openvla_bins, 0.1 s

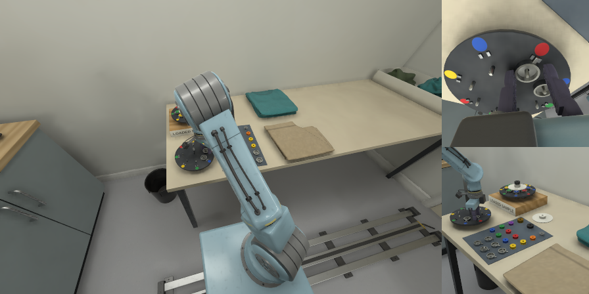R -89 6 786, 0 67 74, 80 45 -40, 35. Camera 639, 0 -67 -74

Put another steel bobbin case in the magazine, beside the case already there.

128 128 128 128 128 128 159
